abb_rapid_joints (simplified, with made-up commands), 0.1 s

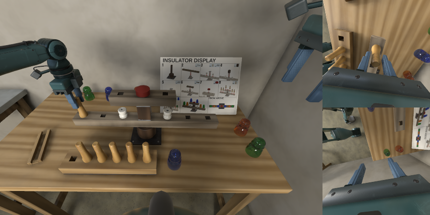R joints 125 63 -91 108 -65 112 -39, 372 -297 377, 1 0 -100, 100 -1 1, 66. L joints 101 44 -106 67 101 -86 109, 565 340 180, -1 -1 -100, 100 -5 -1, 34. Torso joints 356. Base. Head 0 40. Camera 114 0 533, 76 0 -64, 0 -100 0
T_ROB_R: MoveAbsJ [124.6,62.8,-90.9,107.9,-64.7,112.5,-39.4], v10, fine, tool0;
T_ROB_R: g_MoveTo 65.6;
T_ROB_L: MoveAbsJ [100.8,44.4,-106.0,67.2,101.2,-85.8,108.6], v10, fine, tool0;
T_ROB_L: g_MoveTo 34.3;
Set_torso [355.6];
Set_base [0.0,0.0,0.0];
Set_head [0.0,40.1];

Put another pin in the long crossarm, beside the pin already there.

T_ROB_L: MoveAbsJ [101.0,44.4,-105.8,67.2,101.2,-86.1,108.6], v10, fine, tool0;
Set_base [-0.1,0.0,0.0];
Set_head [0.2,40.2];
